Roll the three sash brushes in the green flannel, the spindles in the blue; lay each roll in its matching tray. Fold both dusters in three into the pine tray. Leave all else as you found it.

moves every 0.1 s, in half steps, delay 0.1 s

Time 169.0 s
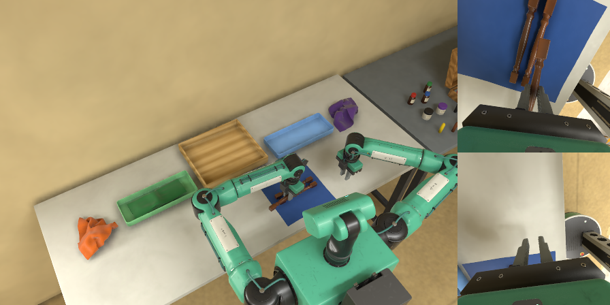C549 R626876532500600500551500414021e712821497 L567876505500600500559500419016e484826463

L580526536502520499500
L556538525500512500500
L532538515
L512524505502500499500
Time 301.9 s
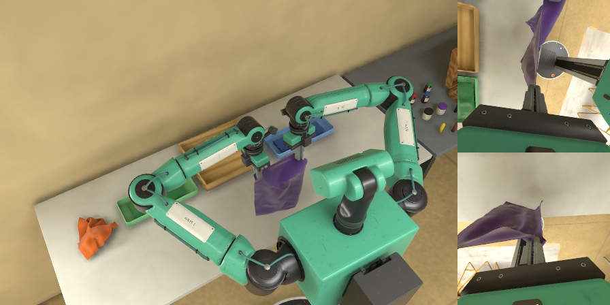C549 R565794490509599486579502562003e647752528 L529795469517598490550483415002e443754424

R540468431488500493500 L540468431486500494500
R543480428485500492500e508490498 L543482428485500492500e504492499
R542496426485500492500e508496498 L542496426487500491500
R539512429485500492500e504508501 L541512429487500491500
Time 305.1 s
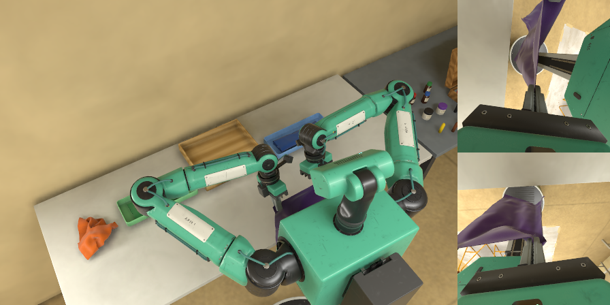C549 R579806466517594471579504561003e649758529 L543807445525594475548466419002e443760426

hold
hold
hold
hold
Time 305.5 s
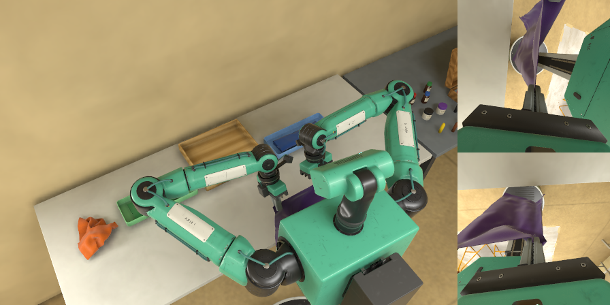C549 R579806466517594471579504561003e649758529 L543807445525594475548466419002e443760426

hold
hold
hold
hold
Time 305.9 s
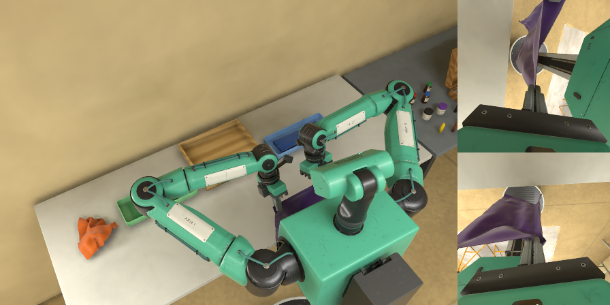C549 R579806466517594471579504561003e649758529 L543807445525594475548466419002e443760426

hold
hold
hold
hold
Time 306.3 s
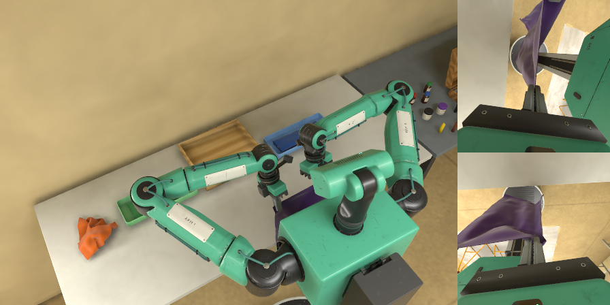C549 R579806466517594471579504561003e649758529 L543807445525594475548466419002e443760426

hold
hold
hold
R502510499 L500512500
R500524500498500501500 L499526502
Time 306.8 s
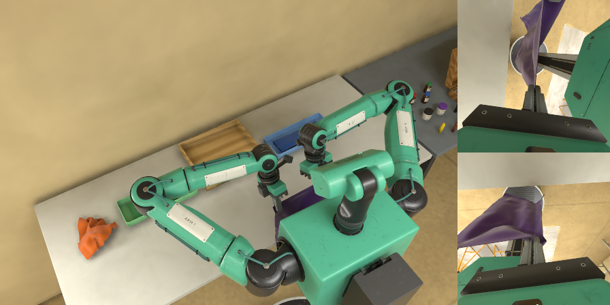C549 R579806466517594471579504561003e649759529 L543807445525594475548466419002e443761426

R499540502 L499542502
R498550507 L497552505
R497554509e501534504 L494556508500502500500
R493554512e499530502 L491554513
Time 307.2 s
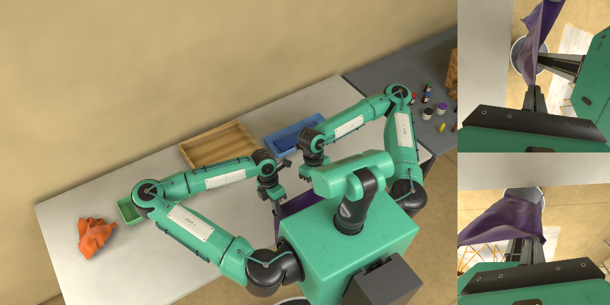C549 R579817468517594470579505561003e649766530 L542818447525593474547465419002e442767427

R487550521503500503500e498524501 L487552521505500503500
R483548528507500504500 L482548529507500504500
R479542536508500506500 L477542534508500506500
R478538538508500506500 L476538539508500506500
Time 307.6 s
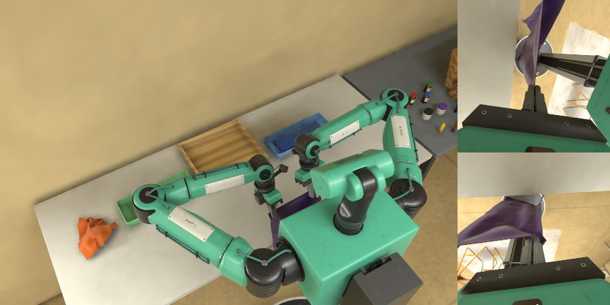C549 R575827474515595473579505561003e649770531 L539829453523595478547469417002e442773426

R477536541510500505500 L477536541510500505500
R477536541510500505500 L477534541509500503500e497508497
R477536541509500503500 L475534541507500504500
R477534541507500504500 L475534541508500506500
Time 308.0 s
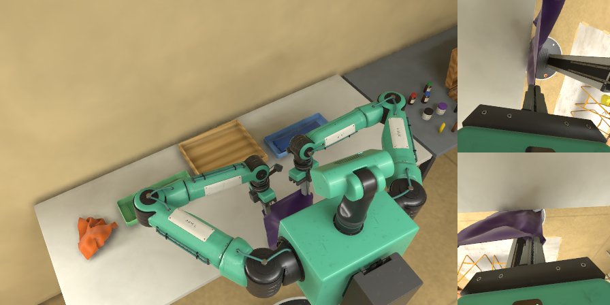C549 R571834482512597478579504561003e648774531 L534836461520596483548475416002e442775426

R476532543508500506500 L475534541510500505500
R476532543510500505500e492510500 L476532543510500505500
R476532543510500505500e488506502 L476530543510498505500e500508500
R474530544510500505500 L474530544510500505500
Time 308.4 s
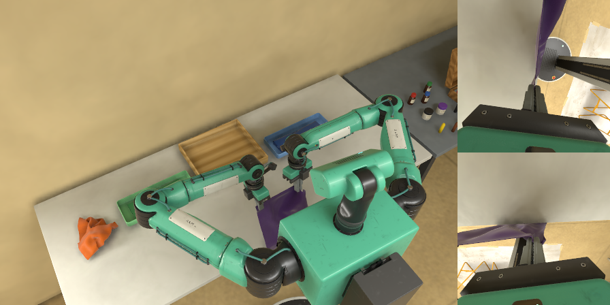C549 R564843493509598485579503562003e647776531 L528844472516598490549483415002e442778427

R474530544510500505500 L474530544508500506500
R474530544510500505500 L474530544508500506500
R474528546510500505500 L474528544510500505500
R474528546510500505500 L474528544510500505500
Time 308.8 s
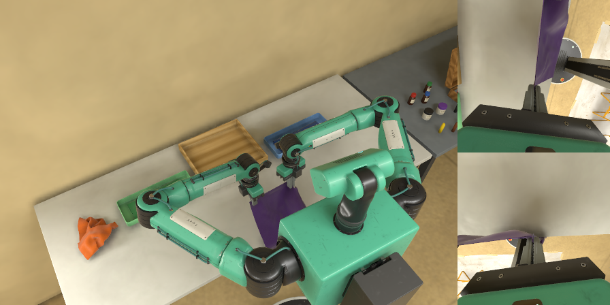C549 R559849501505599490579502562003e644779531 L523850480513599495550489414002e443780427

R474530544510500505500 L474528544510500505500
R474530544508500506500 L474528546510500505500
R476530543508500506500 L474528544510500505500
R476530543508500506500 L476530543507500504500
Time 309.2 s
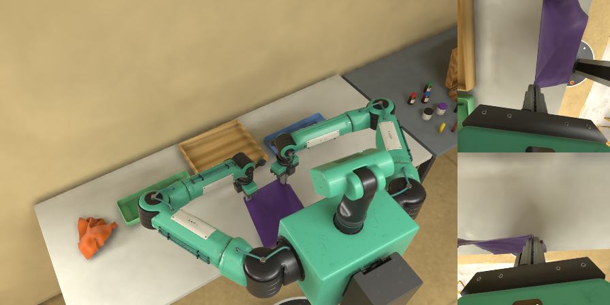C549 R553856512501600497579501562003e641782531 L517857491509600502550497413002e444783429

R476530543 L475530541505500503500e510510514
R477530541e473512500 L475532541
R477530541 L475530541
R475530541 L477530541
